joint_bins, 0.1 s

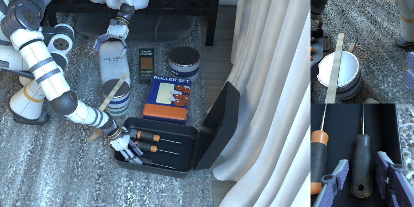R joints 88 41 75 74 -4 41 111, 507 -312 41, 56 -15 -82, -17 -98 6, 43. L joints 139 32 20 97 25 -45 17, 356 99 251, -34 -80 -50, -91 41 -3, 120. Torso joints 15. Camera 607 -1344 1471, -2 68 -73, 100 3 1

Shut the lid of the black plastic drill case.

136 137 126 150 134 141 120 90 128 128 128 128 128 128 128 255 128
